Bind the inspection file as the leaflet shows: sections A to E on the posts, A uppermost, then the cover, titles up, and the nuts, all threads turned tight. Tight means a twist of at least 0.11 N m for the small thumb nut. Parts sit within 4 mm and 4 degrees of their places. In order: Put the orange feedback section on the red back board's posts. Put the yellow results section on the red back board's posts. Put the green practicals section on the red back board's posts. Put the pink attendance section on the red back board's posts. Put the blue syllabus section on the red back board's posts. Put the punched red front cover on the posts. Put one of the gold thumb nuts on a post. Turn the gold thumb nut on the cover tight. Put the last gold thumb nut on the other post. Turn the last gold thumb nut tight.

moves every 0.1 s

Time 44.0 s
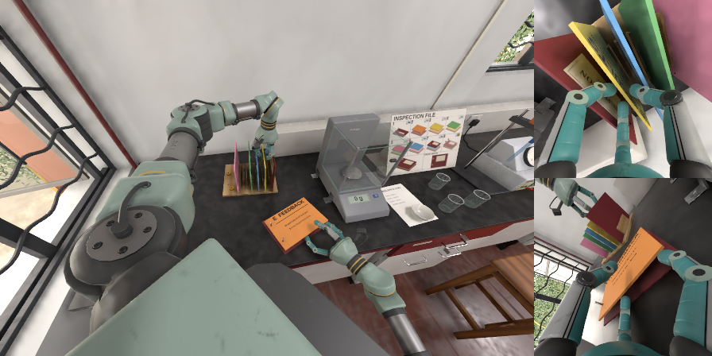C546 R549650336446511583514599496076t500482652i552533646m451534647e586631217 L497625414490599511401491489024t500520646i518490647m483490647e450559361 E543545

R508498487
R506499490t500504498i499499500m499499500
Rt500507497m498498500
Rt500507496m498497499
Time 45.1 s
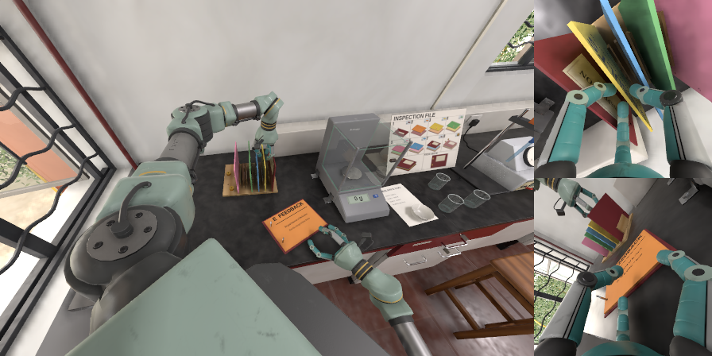C546 R551650333446511583514599497069t500492647i551531646m448530647e587632214 L497625414490599511401491489023t500519646i517491647m483490647e450560361 E543545

R502487495501499501500 Lt500496500i495502500
R504476492501498502500 Lt500496501i495503500m505503500
R504468490502496503500 Lt500496501i495503500m505503500
R503463489504492507500 Lt500495500i495503500m505503500
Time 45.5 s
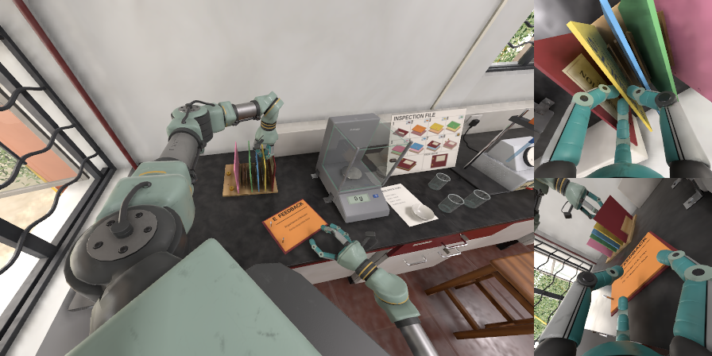C546 R552645331444509582512599498069t500492647i551531646m448530647e591630213 L497625414490599511401491489011t500514647i511493647m489494647e450560361 E543545

R502463489507488511500 Lt500494500i495503500m505503500
R500463489509483515500 Lt500499499i495503499m501501499
R500462490510481517500 Li494504499
R501461492511479518500 Lt500489494i488508492m513508492
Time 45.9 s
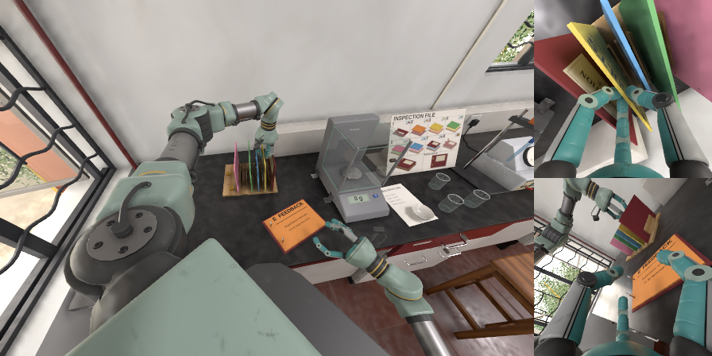C546 R552633328431494572498600506069t500492647i551531646m448530647e592629215 L497625414490599511401491489006t500514648i507495647m491495647e450560361 E543545

R503461493511479518500 Lt500479489i479513483m523514484
R505461495510478517500 L500497498t500473483i473517474m530517475
R506461495510478517500 L501494498t500475484m528517476
R507461497509478516500 L502487498i474517476
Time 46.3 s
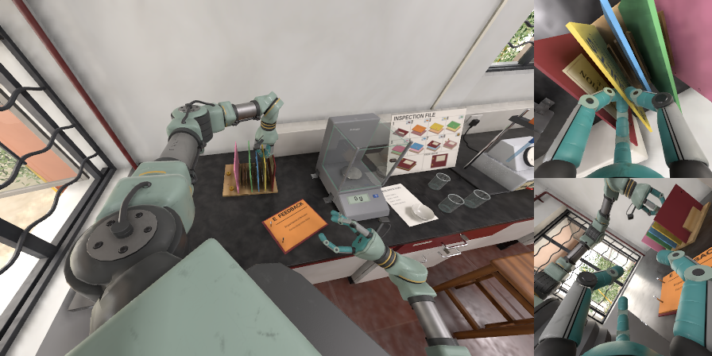C546 R553620326419472552476596514069t500492647i551531646m448530647e592625225 L497625414490599511401491489000t500511646i505496646m495496645e450560361 E543545

R507463497509478515500 L504479498
R507468498507481513500 L506469499
R506475498506486510500 L507460498
R504484498503492506500 L507449499
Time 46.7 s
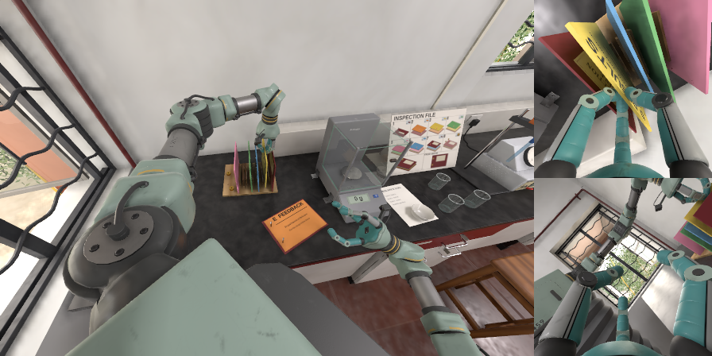C546 R555609325416455531458590515069t500492647i551531646m448530647e592618239 L499617414490599511401491489000t500511646i505496646m495496645e451556361 E543545

R502491498502496502500 L505440498
L502433498
L501430497
L502434497500503501500
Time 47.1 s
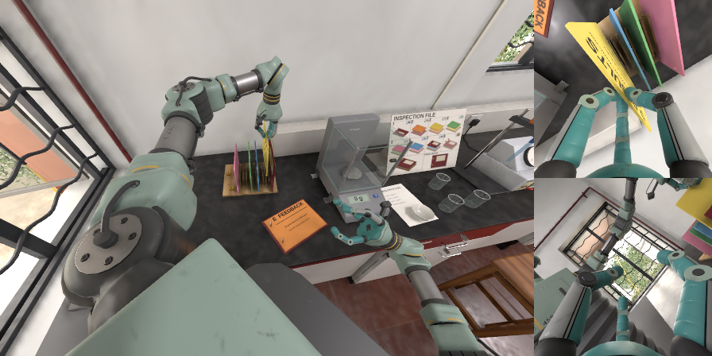C546 R556607325416453527456589515069t500492647i551531646m448530647e592617241 L500597414490599511401491490000t500511646i505496646m495496645e452545361 E543545

L506442497500508502500
R499498498 L513459497501517504500
L520476496501525507500
L525490494502532509500
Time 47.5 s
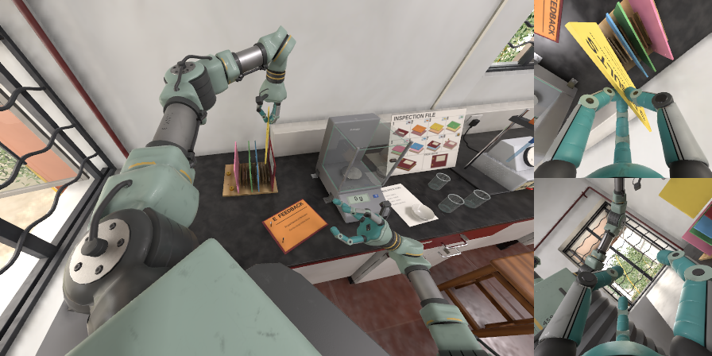C546 R556607325416454527456589515069t500492647i551531646m448530647e592617241 L503582414489598513401488505000t500511646i505496646m495496645e457535360 E543545

L527497492502535509500
L526499489503537509500
L525500487504538509500
L522500484505538508500
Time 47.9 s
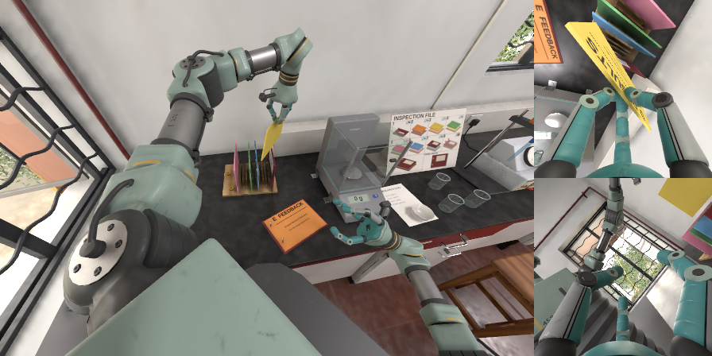C546 R555607325416453527456589515069t500492647i551531646m448530647e592617241 L512582412485597521413477543000t500511646i505496646m495496645e461533360 E543545

L520501482506538508500
L518501480507537507500
L516501478507537506500
L514501476508537505500
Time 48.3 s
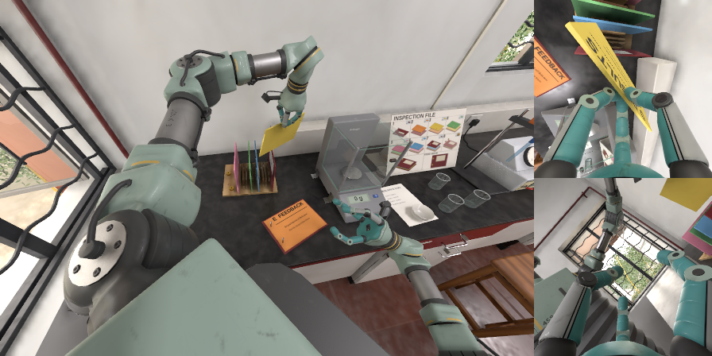C546 R555607325416454527456589515069t500492647i551531646m448530647e592617241 L518583407489593534441466573000t500511646i505496646m495496645e459533360 E543545

L512501475508538505500
L509501474509538504500
L507500472509538503500
L504500471510537502500
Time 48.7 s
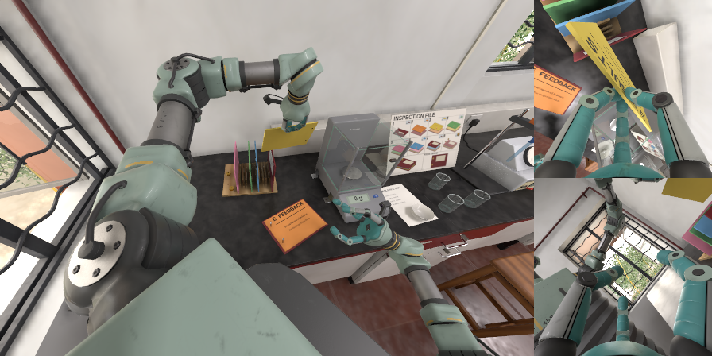C546 R555607325416454527456589515069t500492647i551531646m448530647e592617241 L522584399502589545478456587000t500511646i505496646m495496645e452534359 E543545

L502500470510537501500
L499501469510537500500
L497502468509538499500
L495502467509538497500e458515490
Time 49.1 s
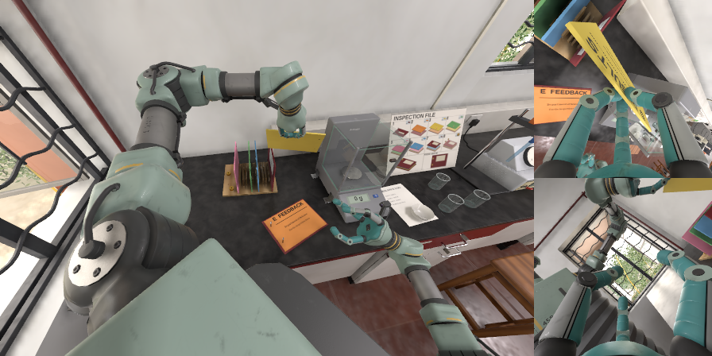C546 R556607325416454527456589515069t500492647i551531646m448530647e592617241 L523584390522584550515446583000t500511646i505496646m495496645e440538358 E543545

L494501466509538496500e456515487
L493501465508537495500
L492501464508537495500
L491501463507537494500
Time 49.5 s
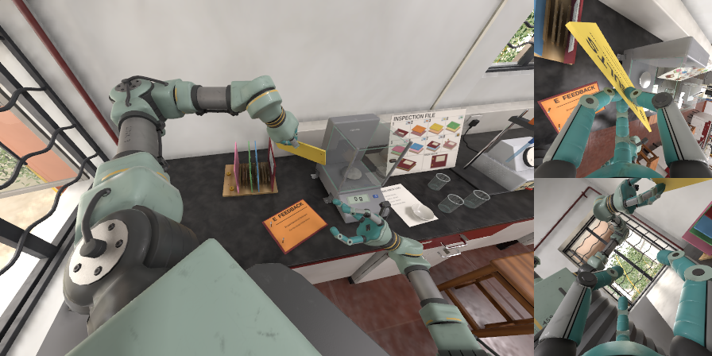C546 R556607325416454527456589515069t500492647i551531646m448530647e592617242 L522586379546578544545438564000t500511646i505496646m495496645e425544353 E543545

L490500463507538493500
L489500461506538492500
L488500459505538492500
L488501456504538491500
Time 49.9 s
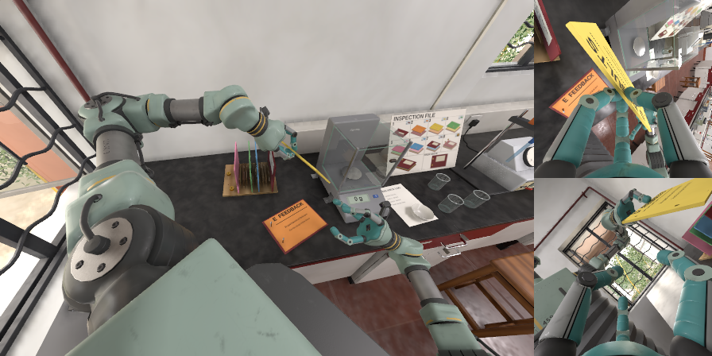C546 R556607325416454527456589515069t500492647i551531646m448530647e592617242 L519586366566571525561430536000t500511646i505496646m495496645e410549345 E543545

L488500453503538491500
L488500450502538490500
L489499447501538489500
L489499443500537489500
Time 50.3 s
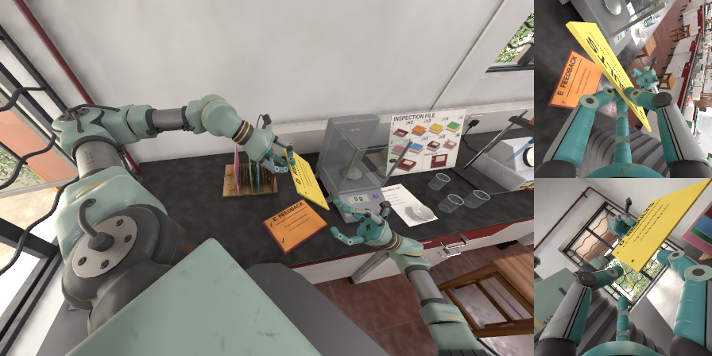C546 R556607325416454527456589515069t500492647i551531646m448530647e592617242 L516586350578563496563423506000t500511646i505496646m495496645e401552337 E543545

L490499442499536490500
L491499448499530492500
L493498459498523494500
L496498474498514496500
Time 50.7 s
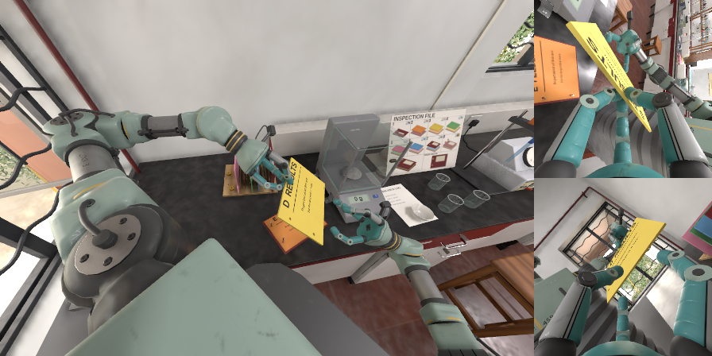C546 R556607325416454527456589515069t500492647i551531646m448530647e592617242 L513586332577555468553417485000t500511646i505496646m495496645e399553335 E543545

hold
hold
hold
hold
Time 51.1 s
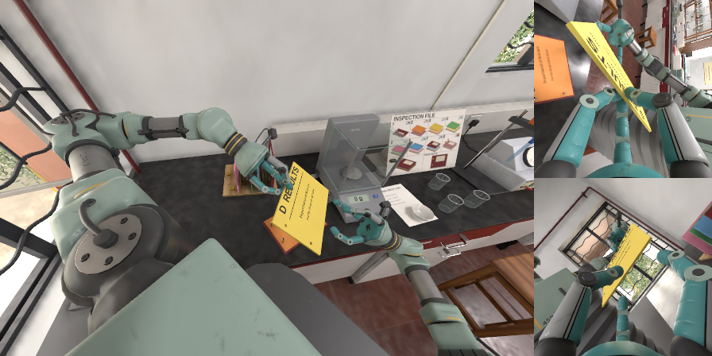C546 R556607325416454527456589515069t500492647i551531646m448530647e592617242 L512586329576553462551416483000t500511646i505496646m495496645e399553335 E543545

R494495500
R488492502501500500500
R479487504
R473483506502500500500
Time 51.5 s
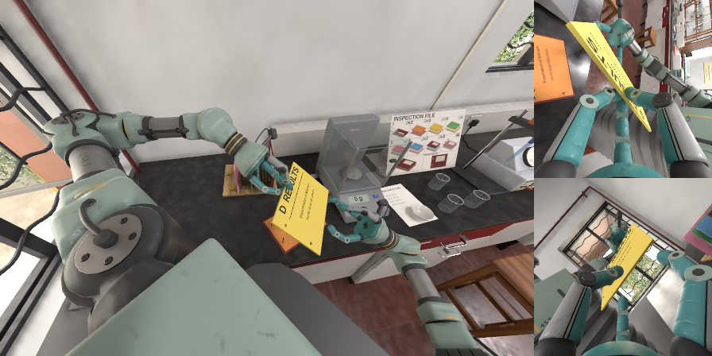C546 R553606326416453527456588515069t500492647i551531646m448530647e591617242 L512586329576553462551416483000t500511646i505496646m495496645e399553335 E543545

R470482507
R471483507
R476486506
R483489504
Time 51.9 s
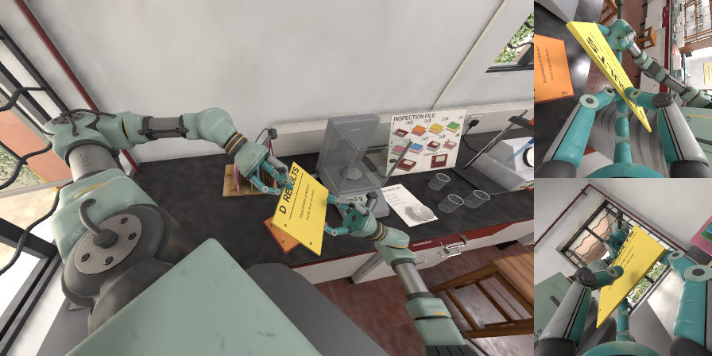C546 R543601329416453526456588516069t500492647i551531646m448530647e588619243 L512586329576553462551416483000t500511646i505496646m495496645e399553335 E543545

R490492501
hold
hold
hold
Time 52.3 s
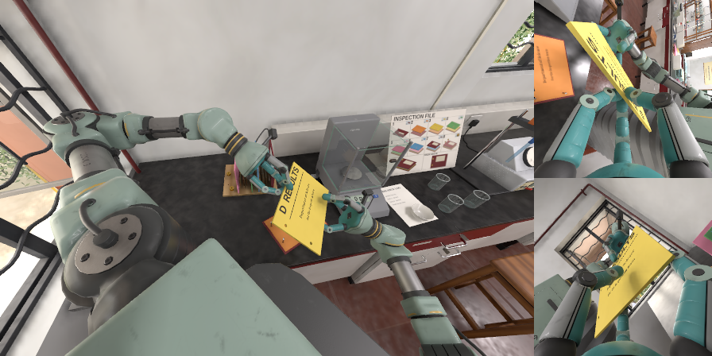C546 R541599330416453526456588516069t500492647i551531646m448530647e587619244 L512586329576553462551416483000t500511646i505496646m495496645e399553335 E543545

hold
hold
hold
R500500499
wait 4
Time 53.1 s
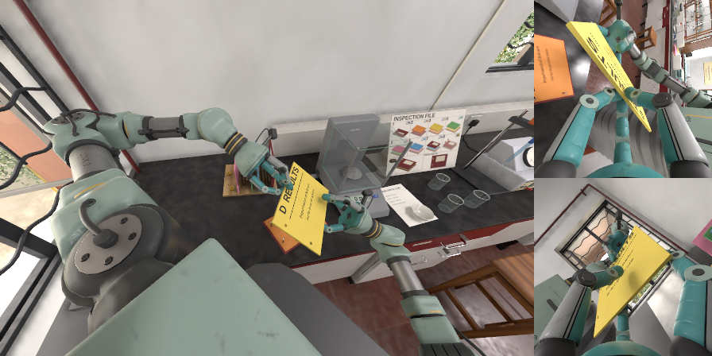C546 R541599330416453526456588516069t500492647i551531646m448530647e587619244 L512586329576553462551416483000t500511646i505496646m495496645e399553335 E543545

Rt500519486i487489500m515491500
Rt500524483i487490501
Rt500523482i488491501m514492500
Rt500519478i489494500m512493499
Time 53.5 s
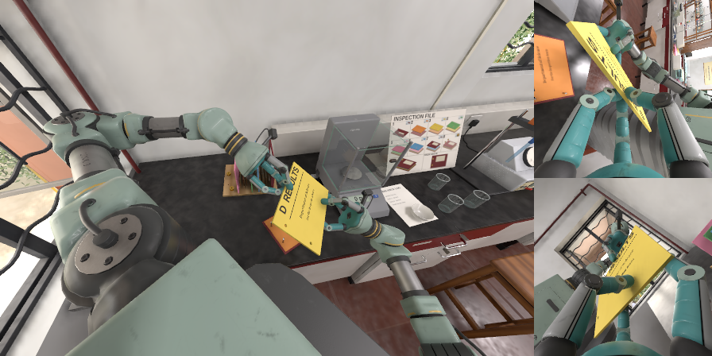C546 R541599330416453526456588516054t500510635i541525647m460525647e587619244 L512586329576553462551416483000t500511646i505496646m495496645e399553335 E543545

Rt500518478i488491499m512490499
Rt500517477i490491499
Rt500516478i492489499m508489499
Rt500516482i494489499m507489499
Rt500515484i495488500m506488499
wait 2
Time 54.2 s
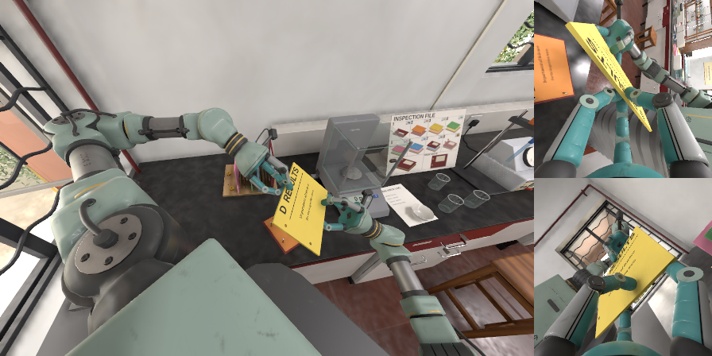C546 R541599330416453526455588516056t500513631i539528647m462528647e587619244 L512586329576553462551416483000t500511646i505495646m495495645e399553335 E543545

L500498498501500500500t500478487i477515479m523515480
Lt500490493i490508490m510508491
Lt500504499i506498499m494498499
Lt500509500i512495501m488495501
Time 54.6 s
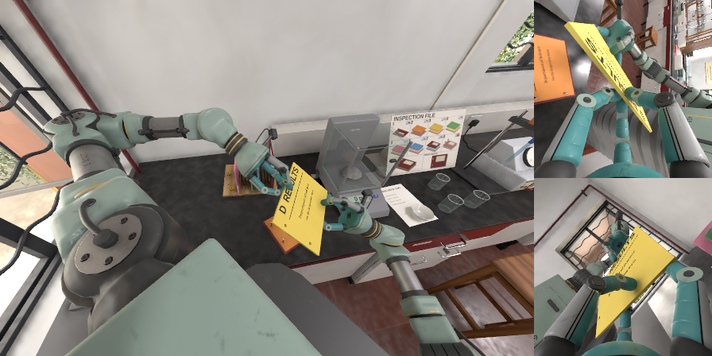C546 R541599330416452526455588516057t500514631i539529647m462528647e586619244 L512586329576554463551416483004t500513645i507494645m493494644e399553335 E543545

Lt500510501
Li510496502m489496502
Lt500502501i507498501m492498502
hold
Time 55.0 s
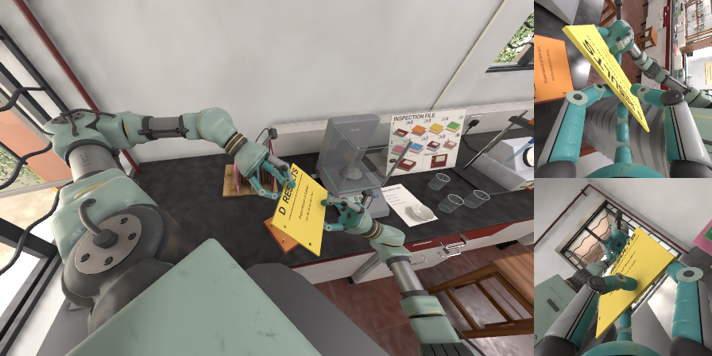C546 R541599330416453526456588516057t500514631i539529647m462529647e587619244 L512586329576554463551416483027t500521647i518489647m482489647e399553335 E543545

Lt500499500
Li502501500
R501498498 L499498498i501501500m499501500
R502499497 L498497499i500502500m500502500
R505502496 L494494501i499502500
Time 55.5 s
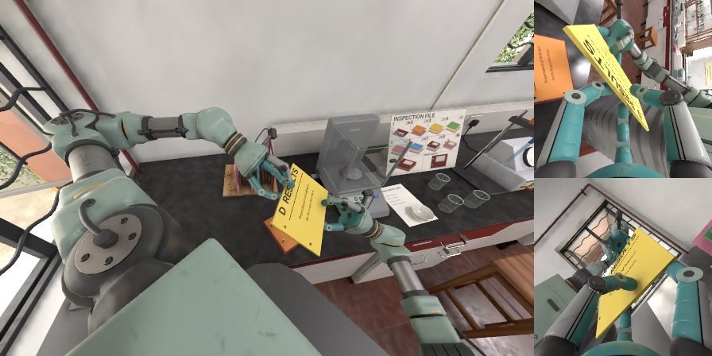C546 R541599330416453526456588516057t500514631i539529647m462529647e587619244 L512586329576554463551416483028t500520647i520489647m480489647e399553335 E543545

R510506495 L489491504m501502499
R513511495499502499500 L485491506500500502500i498501499m502502499
R513516497498504497500 L482495508500499507500i498501499m503501499
R510522501497509494500 L483506509501498514500m502500500
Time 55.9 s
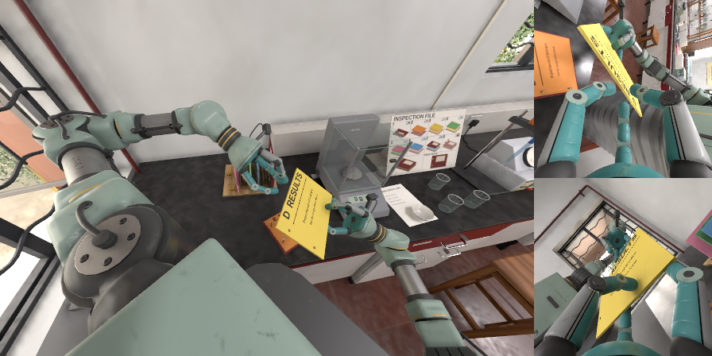C546 R545604329416455529458589516058t500515631i539529647m462529647e588619243 L507584332574557463555418483025t500520647i519490646m481491647e397553333 E543545

R506529507495514491500 L485520509502497523500
R503534512493519488500 L490532509502496529500i499500500
R503537516491521486500 L495539509503494533500
R504537518491522485500 L501543508505492534500
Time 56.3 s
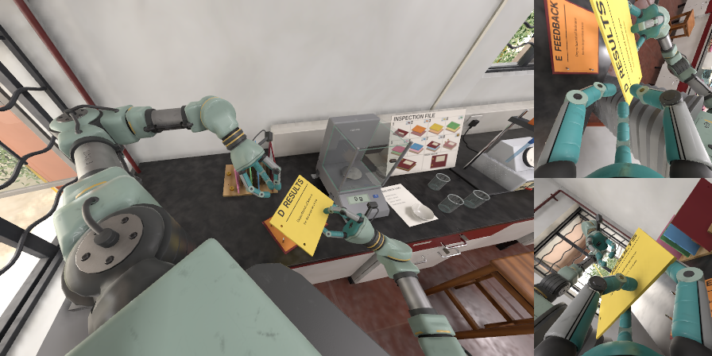C546 R546616334418469549474595516058t500514631i539529647m462529647e589623237 L503595336554578467578439485024t500520647i518490646m482490647e402552337 E543545

R504538519491521485500e498508488 L506546506507492535500e551491539
R505538520490521485500e498508487 L511548504508491535500
R506537521490520484500 L517549503509491534500
R508536522490520484500 L522551502510490533500
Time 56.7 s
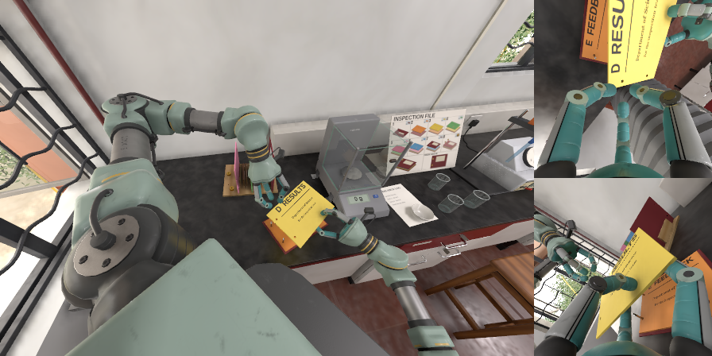C546 R548629342429490569495599509058t500514631i539529647m462529647e588626231 L506612338522595478596475490024t500520647i518490646m482490647e420550351 E543545

R510535523490520484500e498502499 L527552500511490532500e597499537
R509531521491518485500e500499503 L528548499510491528500e595502528
R508524517493514488500e501497505 L524538498509493522500
R505514511496509492500 L517525497506495514500
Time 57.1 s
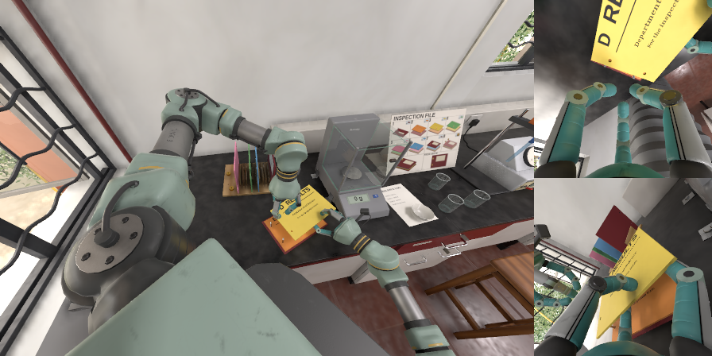C546 R551640350443507582511599499059t500515631i539529647m462530647e587626231 L513628338493599488600507499024t500520647i518490646m482490647e449550361 E543545

R503506505 L508513497504498507500
hold
L500500498
R499498498
